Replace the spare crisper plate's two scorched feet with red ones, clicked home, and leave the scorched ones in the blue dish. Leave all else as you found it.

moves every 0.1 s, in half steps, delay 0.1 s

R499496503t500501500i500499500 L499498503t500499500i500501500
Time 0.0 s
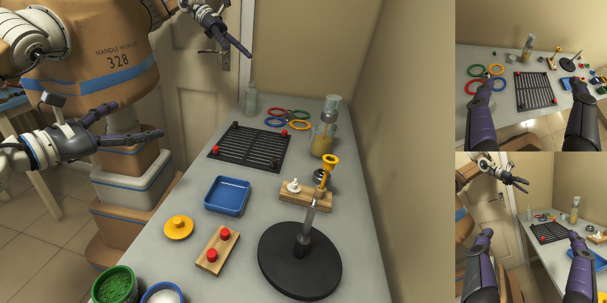C535 R451553360562507579578512438126t500426646i500574647e356556332 L508537441562550440450467420126t500575646i500426647e486487529

R502498508t500512500i500488500 L499500498500502500500t500488500i500512500
R507502514498504501500 L498502492502504499500
R518510529497508504500t500511499i500489499 L500508478504508500500t500489500i500511500
R530516545496512506500t500507499i500490499 L502516463509514500500t500493500i500511500
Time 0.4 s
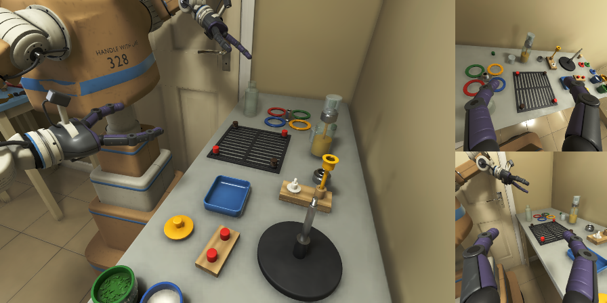C535 R452554362563508577576512437110t500437646i500563647e356557332 L508538439561551439448468421110t500564646i500437647e486488528

R545522561495516509500t500506500i500489500 L505522451512518501500t500494500i500511500
R555526573494520512500t500506500i500488500 L506528442513522500500t500495500i500511500
R561526577494520512500t500506500i500488500 L506532439513526500500t500494500i500511500
R564528578494520512500t500507500i500488500 L507536441513528500500t500493500i500511500
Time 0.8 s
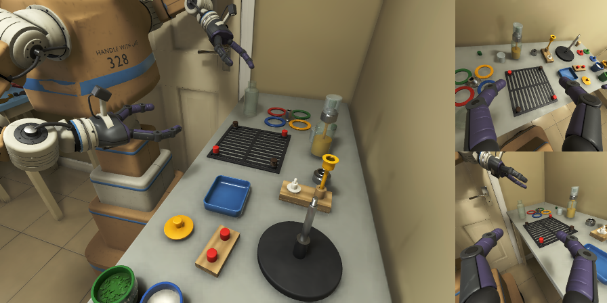C535 R463560376571515569567515427090t500444646i500550647e359564336 L509544427552558437437475426091t500556646i500449647e489494523

R565530580493522514500t500507500i500488500 L510538447514528498500t500493500i500511500
R563530581493522514500t500508500i500488500 L510540451514530498500t500492500i500511500
R560528584492522515500t500508500i500488500 L512544455513530498500t500492500i500512500
R557528588492524515500t500508500i500488500 L514546460513532498500t500492500i500512500
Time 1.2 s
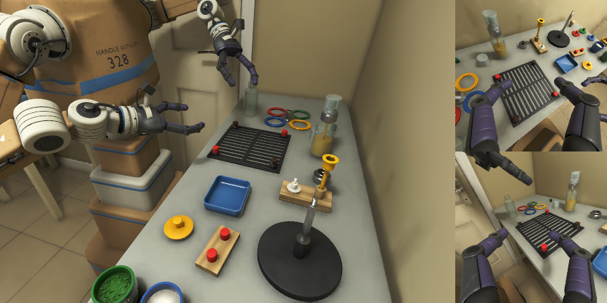C535 R478568392579526556553518417067t500453646i500537647e373572338 L511553414538565434422484439069t500547646i500461647e491501516

R547526589491526513500t500508500i500488500 L518550467513534496500t500492500i500512500
R539524590488526512500t500511500i500495500 L518552473513534496500t500492500i500513500
R535520592485526514500t500512500i500495500e611542607 L516554479513534496500t500489500i500512500
R533518584483524515500t500512500i500496500e605524609 L515552484513534496500t500488500i500506500
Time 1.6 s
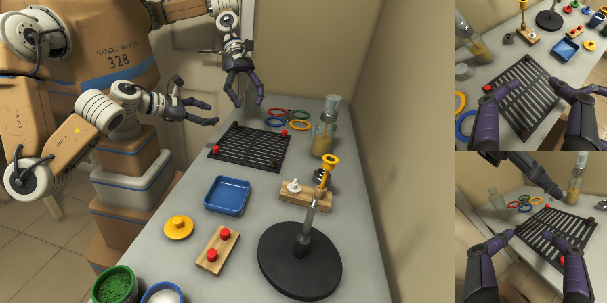C535 R489574411585537538535516408045t500464646i500526647e396584352 L515565407523571434409491459045t500538646i500475647e491507508

R536514571481518516500t500508500i500499500e575526644 L511550490513532494500t500487500i500504500e490508460
R536514562481514516500t500512497i500480494e558510632 L506548495511528495500t500487500e489502463
R532516553484510517500t500505500i500499500e563486572 L503542501509526496500t500487496i500521492e488504466
R531520543484508517500t500515495i500478491e565474524 L500544500509524496500t500495500i500501500e489512468
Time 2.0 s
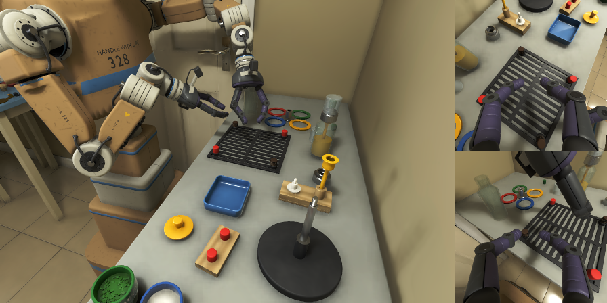C535 R496577424584549523522508403029t500475646i500521646e413589379 L517575405511576436402496478027t500524647i500481647e490509500

R529522533487506515500t500499501i500508502e554472507 L500542500507518497500t500499500e490514469
R519522522492504511500e540476492 L498538501505512497500e493514477
R510518511495502504500t500493503e525482479 L498526501503506496500i500495501e495510485
R502512504e515490480 L496514502e496506491
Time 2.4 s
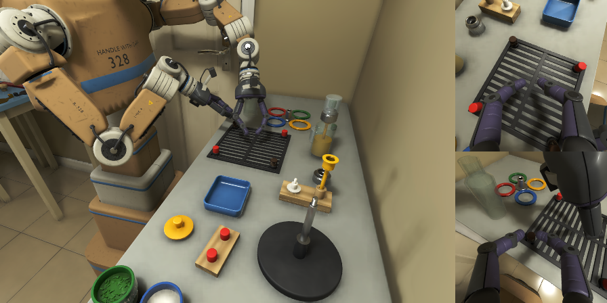C535 R502583431579560514517500401022t500480645i500518645e425583382 L518586405504580440400500493019t500519646i500483647e488511495

R498504501e505496487 L496504502500500500500e497502495
R498500501500500500500e501498493
Re500498496
hold
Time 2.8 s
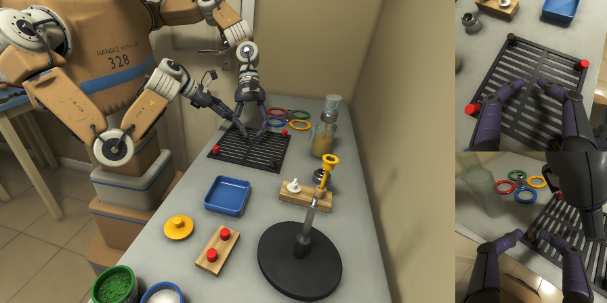C535 R503585431579560513517500401028t500478646i500522646e426582379 L518587405504580440400500494020t500519646i500482647e487511494

hold
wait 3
R496494502 L496496502
L495494503
hold
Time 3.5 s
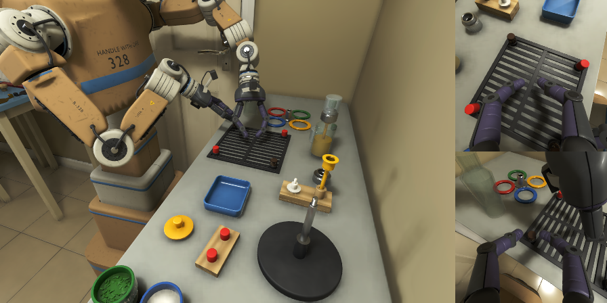C535 R503585431579560513517500401028t500478646i500522646e426582379 L517587405504580440400500493020t500519646i500482647e487511494

hold
R504502500 L500508500
R511510499 L499518498
R511524499 L499526498
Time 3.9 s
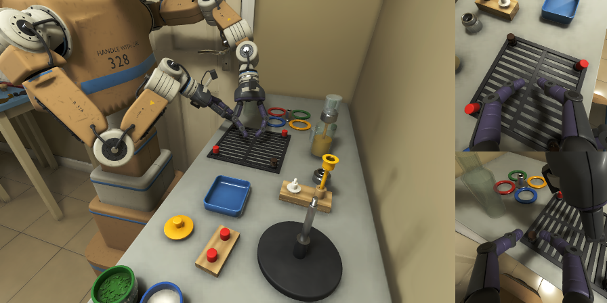C535 R503585432579560513517500401028t500478646i500522646e427582378 L517588405504580440400500493020t500519646i500482647e487511494

R506532499 L500526500
R504528498 L498524501
R500516500 L498516501
R496506502 L496512502
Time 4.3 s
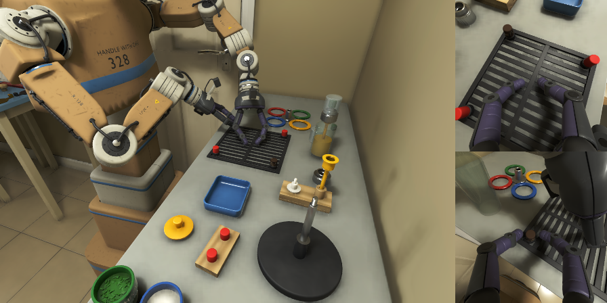C535 R505591431579560513516500401028t500478646i500522646e433574367 L518594404504580440400500494020t500519646i500482647e487516492

L496516502
hold
L497516504t500501501
Li500501500
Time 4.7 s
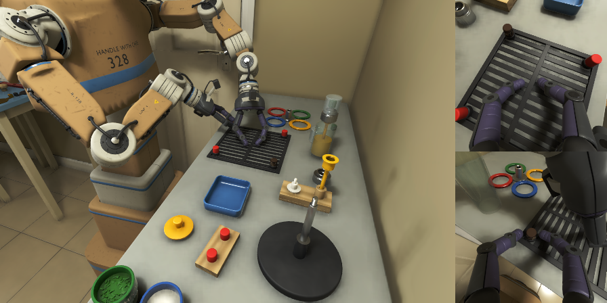C535 R505592431579560513517500401028t500478646i500522646e433573366 L518594404504579439400500493020t500518645i500482646e487517492

Lt500495499i500508498
L498498501500500500500t500491497i500515495
Lt500488496i500518493
Lt500490496
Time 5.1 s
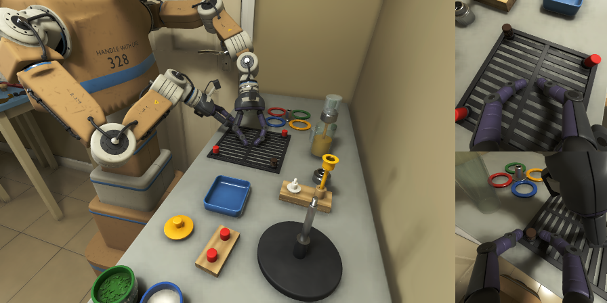C535 R505592431579560513517500401028t500478646i500522646e433574366 L518594404503579439400499494011t500515645i500487645e487517492

Lt500493498i500509497
Lt500499500i500502500
Lt500499499i500503499
Lt500498499i500504498
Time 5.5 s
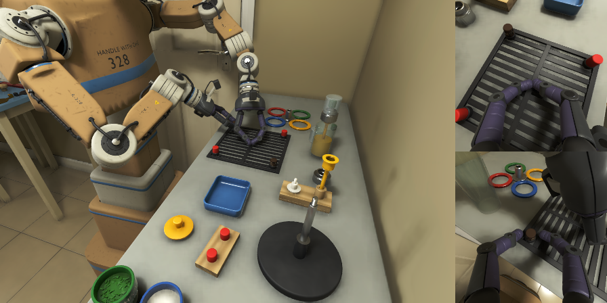C535 R505592431579560513517500401028t500478646i500522646e433574366 L518595404504579439400500494000t500509643i500496642e487517492

Rt500504500i500498501
Rt500505500i500496501 Lt500499500i500501500
Rt500505500i500496500 Lt500505502i500492503
Rt500505500i500494500 Lt500510503i500485505
Rt500505500i500494500 Lt500511503i500485504
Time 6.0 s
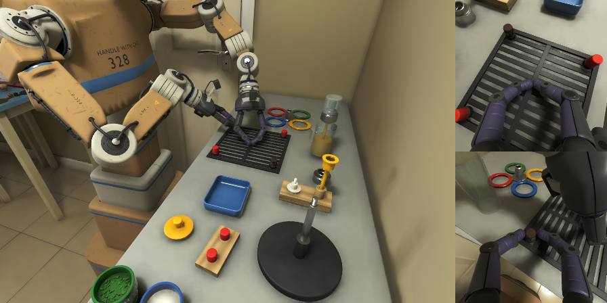C535 R505592431579560513517500401020t500482646i500519647e433574366 L518595404504579439400500494000t500510643i500495642e487517492

Rt500501500
Rt500499500i500494500 Lt500505501
Rt500515493i500479490 Lt500504501
Rt500532482i500458472
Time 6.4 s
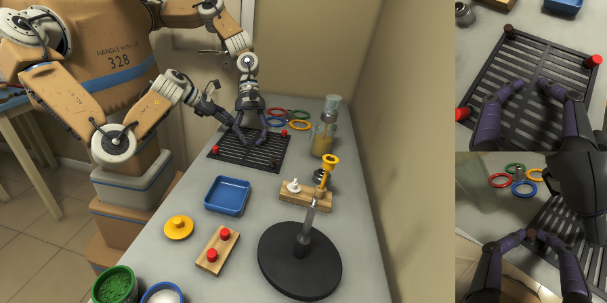C535 R505592431579560513517500401015t500483647i500514648e433574366 L518594404504579439400500494023t500520646i500481646e487517492

Rt500544468i500447449
Rt500543468i500447449
R498492501i500447449
R498488501
R499480503
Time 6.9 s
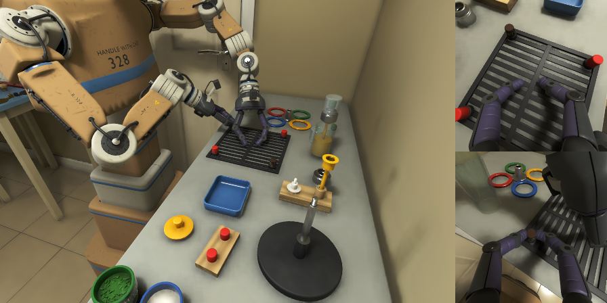C535 R505592431579560513517500401010t500487645i500513646e432574367 L518594404504579439400500494024t500521646i500480646e487517492

R499476503
R496468502e476528534 Li500499501
R493460499e473532542
R476470487500504500500e470528530 Lt500499500
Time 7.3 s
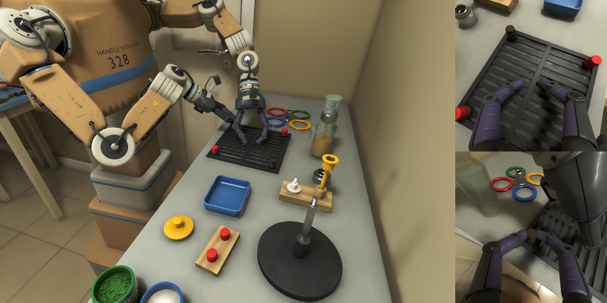C535 R505587431579560513517500401010t500487645i500513646e429579372 L518594404503579439400499494026t500522646i500480646e487516493

R458482473500510500500e469520504
R446494452501516502500e460518481
R441500433501520502500e453516467 Lt500499500
R454496418500520500500 L496504502t500499500
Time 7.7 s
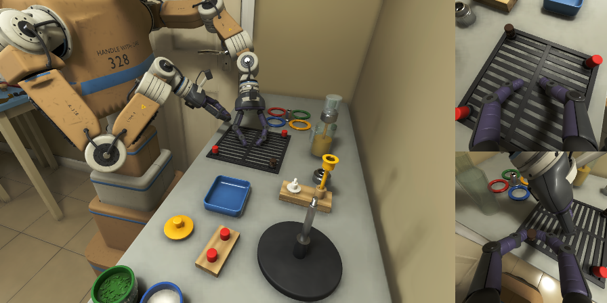C535 R497584425579561509510501401010t500487645i500513646e421585375 L518594404503579439400500494026t500522646i500480647e487517492

R475488406497522499500 L496512502502500499500
R497486397497522499500 L497512504t500499500
R514486398497522499500 L497510504t500499500
R520488397497522499500t500541470i500446448 L497508504i500501500
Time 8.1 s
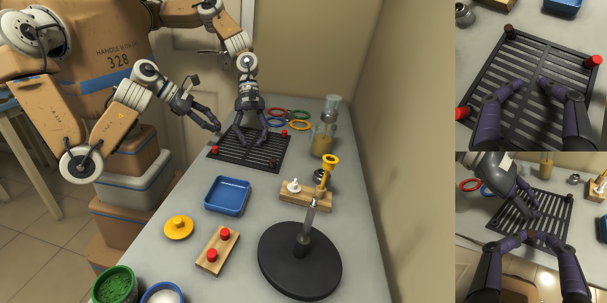C535 R492582405579561497495501400010t500487645i500513646e410587368 L518594404504579439400500494025t500521646i500479647e487517492

R524494398497520499500 L497506504
R523500396497520499500
R523500394497520499500 Lt500498500
R520500397497518499500
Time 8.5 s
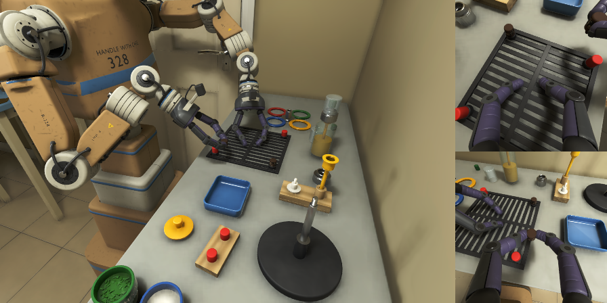C535 R496581381578561484480500402010t500487645i500513646e405588365 L518594404504579439400500494025t500521646i500479647e487517492

R520498397499518498500
R520500402499518498500
R516500413499514498500
R512506428499512498500 Li500502500
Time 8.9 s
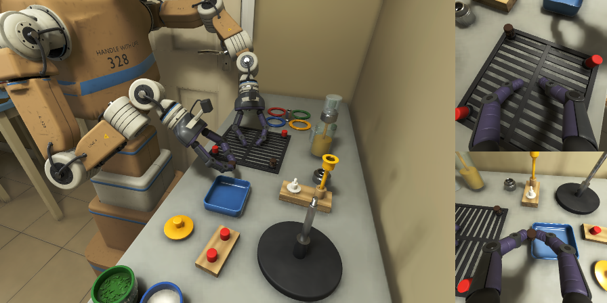C535 R500582362576561475469500405010t500487645i500513646e404589368 L518594404504579439400500494025t500521646i500479647e487517492

R509518449500508500500
R505528469
R500534491499502498500
R497528499
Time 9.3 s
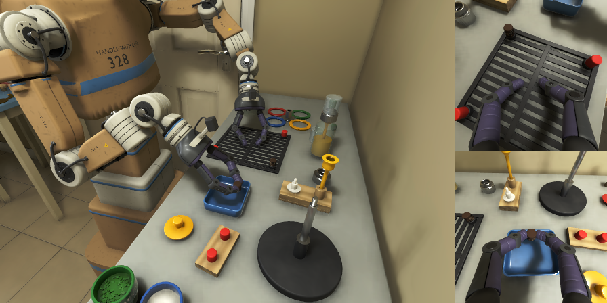C535 R503587347574561470463500407010t500487645i500513646e405590371 L518594404504579439400500494025t500521646i500479647e487517492

R496518502
R499508503
hold
hold
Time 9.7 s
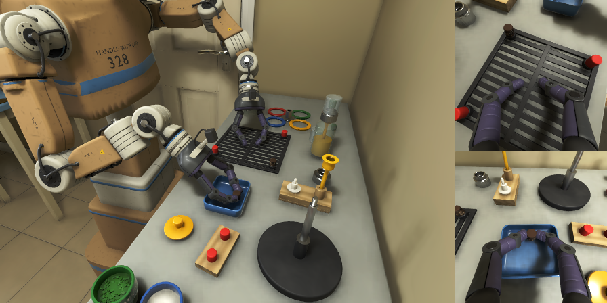C535 R503592346574560470462500407010t500487645i500513646e400589365 L518594404504579439400500494024t500521646i500480647e487517492

hold
Lt500499500
hold
R500496504
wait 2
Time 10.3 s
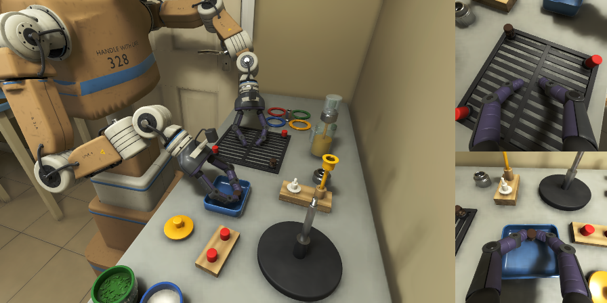C535 R503592347574560470462500407010t500487645i500513646e400589365 L518594404504579439400500494024t500521646i500480647e487517492

L499498503500500500500
hold
hold
Rt500540471i500446447
L497496504
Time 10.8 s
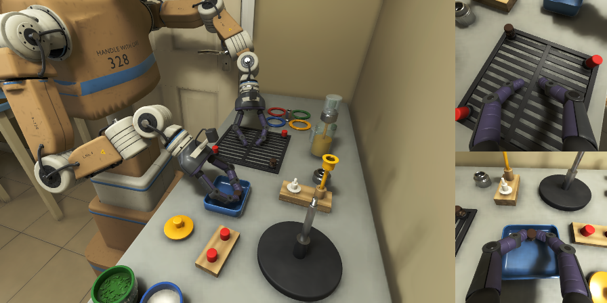C535 R503592347574560470462500407010t500487645i500513646e400589365 L518594404503579439400499494023t500520646i500481647e487516492

hold
Lt500501500i500499500
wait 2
Rt500525487i500462476 Lt500503500i500497500
R499498503t500502499i500495499
Rt500498500i500501500
R498494501t500496500i500503500
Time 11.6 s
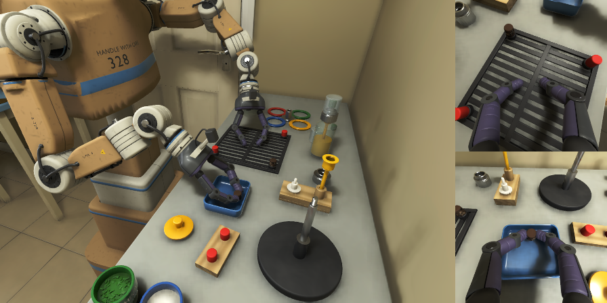C535 R503592347574560470462500407011t500486645i500514647e400589365 L518594404503579439400500494027t500523646i500479647e487516493

R498486501t500493500i500508499 L497500504
R498476501t500492500i500508499 L497500504502500499500
R496464497500502500500t500495501i500506500 L497492504
R494456487500504500500i500502500 L497484504
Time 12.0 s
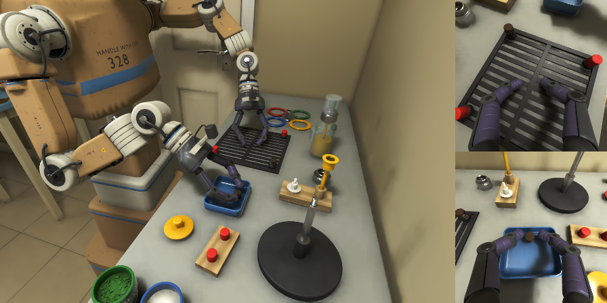C535 R503589346574560470462500407027t500478645i500521646e402590367 L518594404504580440400500494029t500523646i500478647e487516492

R485462465500506500500 L497480504
R477472442500510500500t500501500 L497482504
R471478430500514500500 L497486504
R471480425498514501500 L496490502
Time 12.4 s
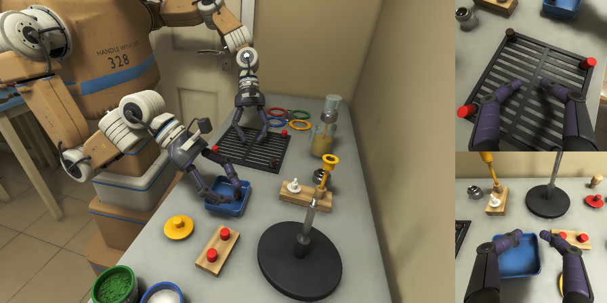C535 R500582337572560466457500410029t500477646i500522646e408590376 L518591404504580440400500494029t500523646i500478647e487514493

R474488437498512501500
R479496452500508500500 L499496503
R485508469500506500500
R492514488
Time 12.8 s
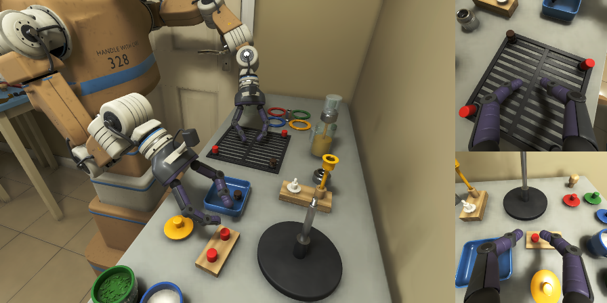C535 R495581324569561461451501413028t500478646i500522646e413589380 L518590404504580440400500494029t500523646i500478647e487513493

R493512495
R497506499
hold
hold
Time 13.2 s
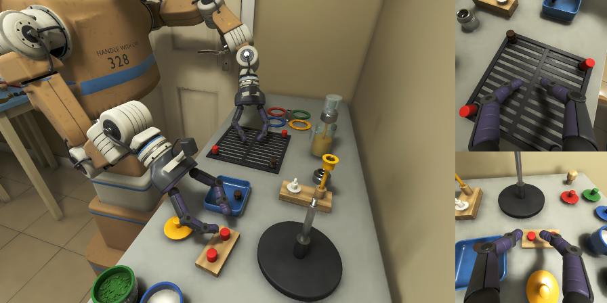C535 R494584323569561460450500414028t500478646i500522646e411589379 L518590404504580440400500494029t500523646i500478647e487513493

hold
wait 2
R504502498
R506510495
R506522495497500499500
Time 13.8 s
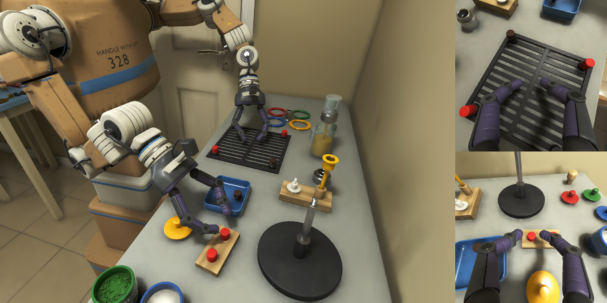C535 R495585322569561460450500414028t500478646i500522646e411589379 L518590404504580440400500494029t500523646i500478647e487513493

R503530496
R499522498e480504485
R499512503e488502488
R497504504
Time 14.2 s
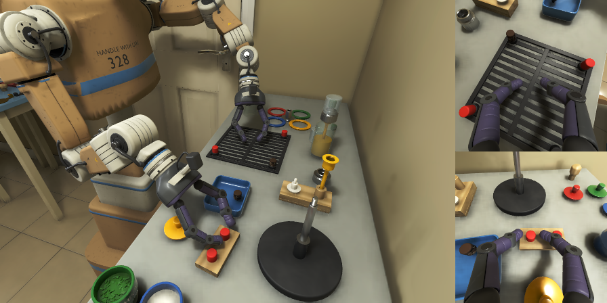C535 R496590321569560459450499414028t500478646i500522646e407590376 L518590404504580440400500494029t500523646i500478647e487513493

hold
hold
Rt500505500i500495500
hold
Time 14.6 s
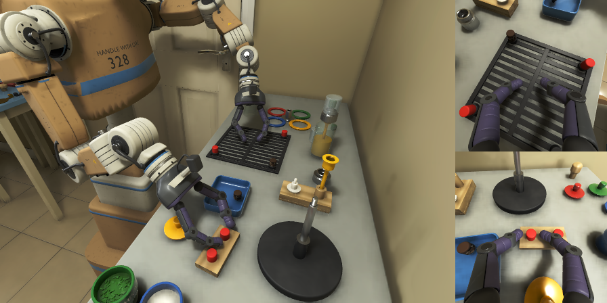C535 R496591321569560459450499414028t500478646i500522646e406591376 L518590404504580440400500494029t500523646i500478647e487513493

Rt500505500
Rt500505500i500495500
Rt500505500i500495500
Rt500505500
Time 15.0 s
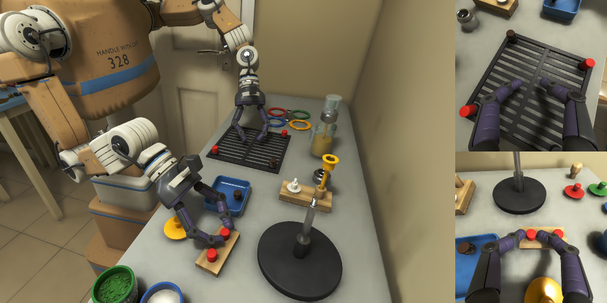C535 R496591321569560459450499414017t500484646i500517646e406591376 L518590404504580440400500494029t500523646i500478647e487513493

Rt500503499i500496499
R498498501t500508496i500487494
Rt500514493i500478490
Rt500515493i500476489
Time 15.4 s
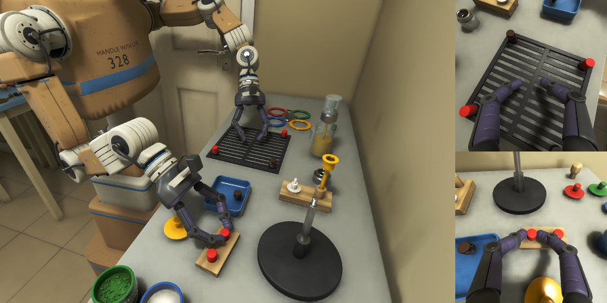C535 R496591321569560459450499414014t500486646i500516647e406591376 L518590404504580440400500494029t500523646i500478647e487513493

R499494503t500516493
R499488503t500515493
R497480504
R496470506
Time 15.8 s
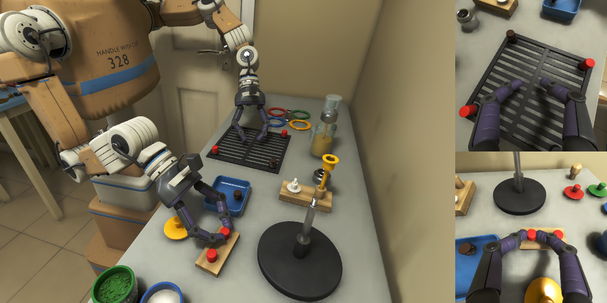C535 R496590321569560459450499414012t500486645i500514646e406591376 L518590404504580440400500494029t500523646i500478647e487513493

R498462514
R498460538500496500500
R496462562498490501500
R494466585497488499500
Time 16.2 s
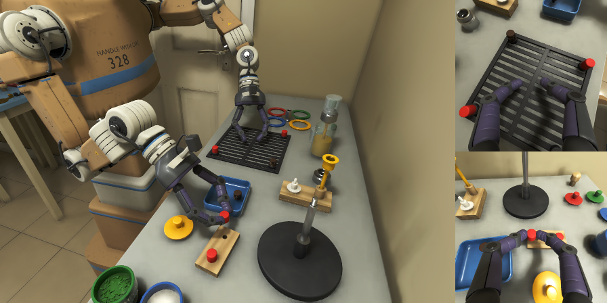C535 R496583327570560461452499412012t500487645i500515646e409590376 L518590404504580440400500494029t500523646i500478647e487513493

R496472597497486499500
R495480606498484501500
R496486608498482501500e492502497
R494492609500480500500e496502511
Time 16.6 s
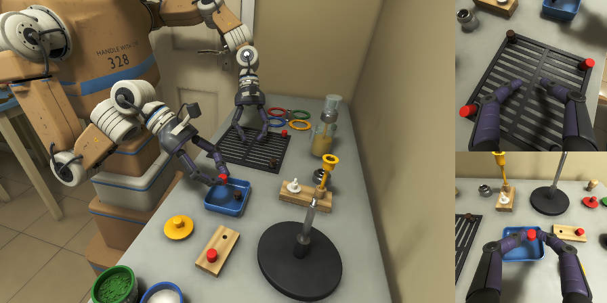C535 R495578348574559467461497408012t500487645i500515646e404590372 L518590404504580440400500494029t500523646i500478647e487513493

R493498612503480501500
R492502608503480501500
R489502607501478502500
R485502607501478502500
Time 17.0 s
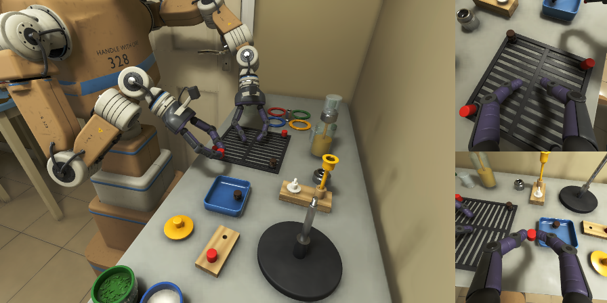C535 R493578371577559478475497403012t500487645i500515646e403591372 L518590404504580440400500494029t500523646i500478647e487513493

R484502610503478501500
R485502612503478501500
R487502612502478499500
R493502610502478499500
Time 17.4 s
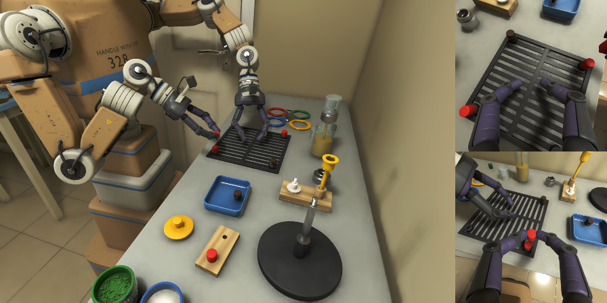C535 R490579392579560489488498401012t500487645i500514646e405591374 L518590404504580440400500494029t500523646i500478647e487513493

R501504608503476501500
R511508608503476501500
R520510597503478501500
R521516581503480501500
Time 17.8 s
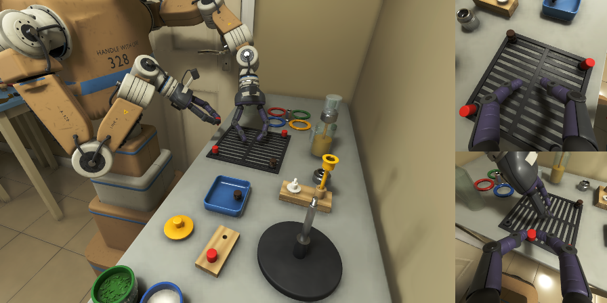C535 R491580417580560504506498400012t500487645i500514646e412589378 L518590404504580440400500494029t500523646i500478647e487513493

R518520567503484501500
R514520544501488502500
R508520525
R503514512502496499500
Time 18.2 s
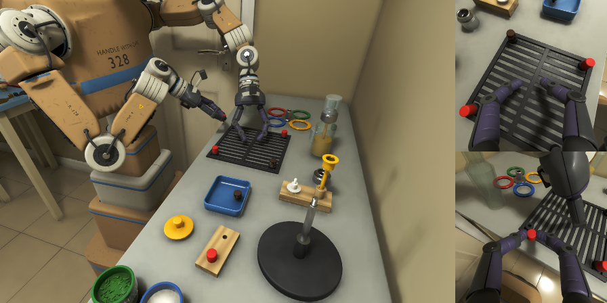C535 R495585430579560512516499401012t500487645i500514646e420585378 L518590404504580440400500494029t500523646i500478647e487513493

R500508504
Re503496488
hold
hold
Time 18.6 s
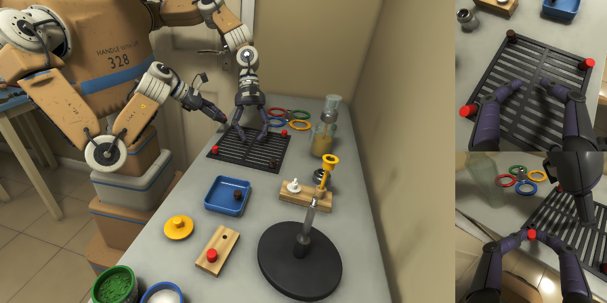C535 R496587430579560513517500401012t500487645i500514646e423583373 L518590404504580440400500494029t500523646i500478647e487513493

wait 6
R498498501
hold
hold
R505498502
R514496502e512492497
R529496504e518488496
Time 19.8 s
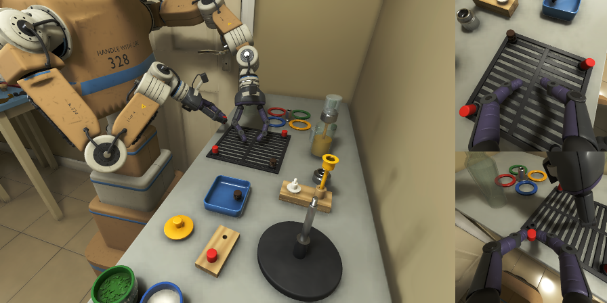C535 R496587430579560513517500401012t500487645i500514646e423583373 L518590404504580440400500494029t500523646i500478647e487513493

R537496504e522484496
R533500504e523482491
R521506503e518482487
R512508501e514486482
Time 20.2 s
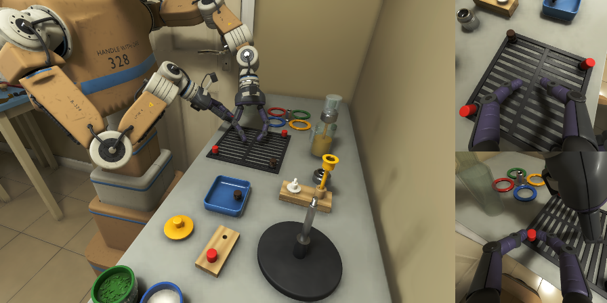C535 R503587431579560513517500401012t500487645i500514646e428580372 L518590404504580440400500494029t500523646i500478647e487513493

R503510501e507488483
R498510501e506490484
R496510502e502490486
R498508501
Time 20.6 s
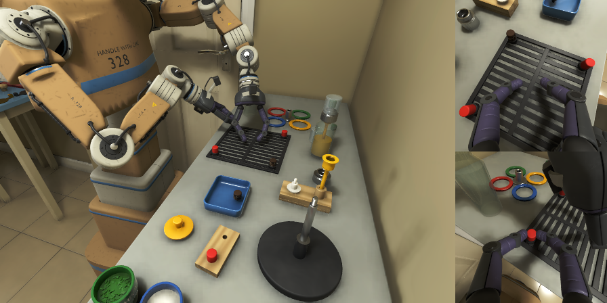C535 R505590431579560513517500401012t500487645i500514646e430577369 L518590404504580440400500494029t500523646i500478647e487513493

R498506501
R498502501
hold
hold
